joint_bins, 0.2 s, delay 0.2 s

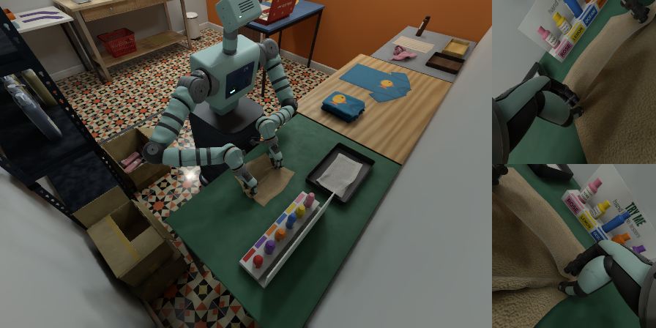R joints 22 70 -35 126 51 -75 80, 433 -286 15, 0 0 -100, 100 4 0, 17, tips 12 16 104, 18 42 106, 3 48 105. L joints 52 5 -60 97 45 -116 106, 424 -99 14, 0 0 -100, -99 16 0, 4, tips 14 -36 101, 18 -53 104, 3 -52 104. Torso joints 227. Base. Camera 777 -708 848, -42 48 -77, 74 67 1

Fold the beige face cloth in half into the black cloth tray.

128 128 128 128 128 128 128 0 130 142 122 127 119 123 129 123 125 128 128 128 128 128 128 128 0 128 128 128 128 128 128 128 128 128 128 128 128 128
